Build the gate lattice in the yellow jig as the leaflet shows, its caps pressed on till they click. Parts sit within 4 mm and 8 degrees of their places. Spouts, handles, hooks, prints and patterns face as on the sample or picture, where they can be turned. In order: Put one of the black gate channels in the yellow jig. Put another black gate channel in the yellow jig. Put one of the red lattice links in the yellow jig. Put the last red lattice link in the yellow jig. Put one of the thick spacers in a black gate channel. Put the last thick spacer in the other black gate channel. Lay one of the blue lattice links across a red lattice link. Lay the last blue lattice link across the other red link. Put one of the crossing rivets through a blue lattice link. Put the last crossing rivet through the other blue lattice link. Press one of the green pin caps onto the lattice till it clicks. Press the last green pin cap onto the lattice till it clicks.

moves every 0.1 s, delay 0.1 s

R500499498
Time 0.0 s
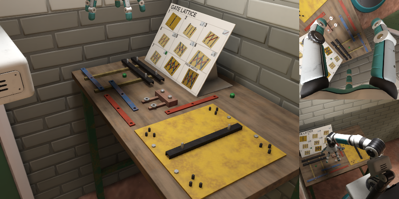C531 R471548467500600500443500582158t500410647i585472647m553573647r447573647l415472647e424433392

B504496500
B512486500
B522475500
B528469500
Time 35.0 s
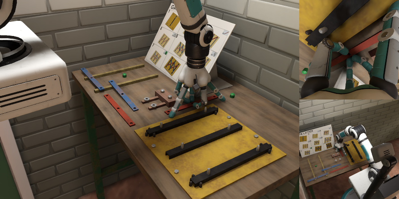C531 R535626454499600499450501587017t500484632i609465633m508514632r492514632l393465634e489481416

R499466492m497490493r504490492
R498463483501504500500
R497470472501510500500t500512491r503490492l504501503
R497480463500515500500i503499498l505502503
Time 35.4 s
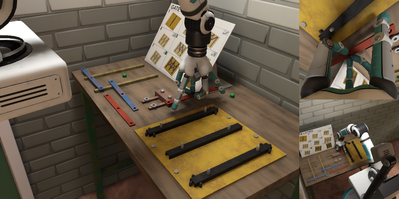C531 R535614451500600500452500588016t500483632i597469642m508514632r492514632l400467640e486471411

R497489460500517500500
R496496458500518500500m498489493r503489492l501500500
R496499458500519500500l502500501
R496501458500519500500r502489492l503501501
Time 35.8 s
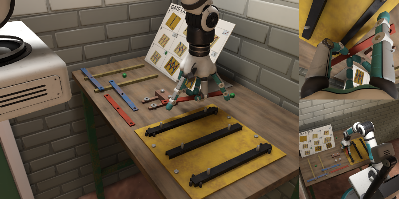C531 R534609434500600501475500597016t500483633i597469642m508514632r492514632l405469642e485462402

R496504458500518500500
R497510466499514501500
R498515477499509501500m499489493l504501502
R499513488500504500500
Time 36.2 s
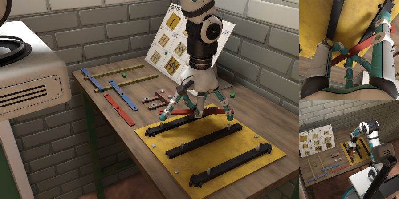C531 R532613416500600500502500600016t500483633i598469642m508514632r492513632l408470644e489461394

hold
hold
Rt500513489m499490494r501489493
hold
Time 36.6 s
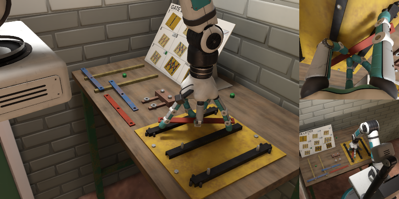C531 R532615414500600500504500600016t500483634i598469642m508513631r492513632l411471645e490462394

R499499499i504498497m500490495r501490494l493498496
Rl491498495
Rl491497495
Ri504499497l491497494
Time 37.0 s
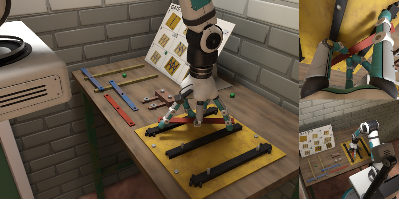C531 R532615414500600500504500600016t500482634i599468640m508513631r492513631l405469642e490462394

Ri504499497l492497495
Rl493498495
Rl494498495
Ri504499497l496499496
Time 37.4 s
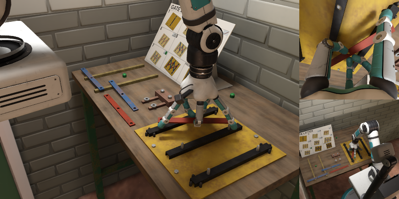C531 R532615414500600500504500600016t500482634i601467640m508513631r492513631l396466636e490462394

hold
hold
R500501501495501501500
R500504503491501502500
